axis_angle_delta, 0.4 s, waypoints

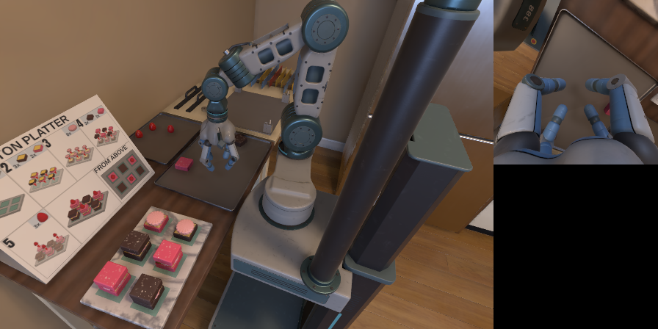R 314 -93 84, -1 0 -100, 97 -24 -1, 54, tips 0 -37 158, 37 0 158, 0 36 157, -37 0 157. Base. Camera 19 500 645, 24 -72 -66, -93 -36 5

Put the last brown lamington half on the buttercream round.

position: 0.9 -14.6 -1.8; rotation: -0.04 0.00 -1.00 7.4; gripper: 5.5; thumb: 0.0 0.0 0.0; index: 0.0 0.0 0.0; middle: 0.0 0.1 0.0; ring: 0.0 0.0 0.0
base: 0.0 0.0 0.0
